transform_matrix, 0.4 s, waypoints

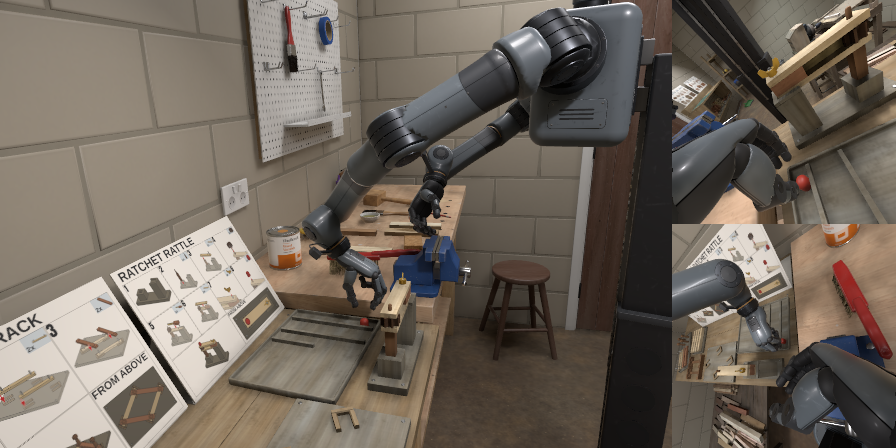R 365 31 210, -60 74 -29, 64 23 -73, 23, tips 17 27 123, 25 67 125, 6 67 124, -14 67 121. L 470 204 33, 0 2 -100, 93 38 0, 28, tips 17 -25 124, 26 -69 125, 6 -69 125, -13 -40 67. Base. Camera -35 1103 538, 52 -81 -28, -85 -53 -5
right matrix: 0.476 0.643 -0.600 0.365 0.626 0.231 0.745 0.031 0.617 -0.731 -0.292 0.210; gripper: 0.023; thumb: 0.017 0.027 0.123; index: 0.025 0.067 0.125; middle: 0.006 0.067 0.124; ring: -0.014 0.067 0.121
left matrix: -0.380 0.925 -0.003 0.470 0.925 0.380 0.015 0.204 0.015 0.003 -1.000 0.033; gripper: 0.028; thumb: 0.017 -0.025 0.124; index: 0.026 -0.069 0.125; middle: 0.006 -0.069 0.125; ring: -0.013 -0.040 0.067
base: 0.000 0.000 0.000

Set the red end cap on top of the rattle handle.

right matrix: 0.477 0.642 -0.600 0.365 0.626 0.231 0.744 0.031 0.617 -0.731 -0.292 0.210; gripper: 0.024; thumb: 0.017 0.028 0.123; ring: -0.015 0.068 0.121
left matrix: -0.378 0.926 -0.003 0.472 0.925 0.378 0.016 0.206 0.016 0.003 -1.000 -0.011; index: 0.025 -0.069 0.125
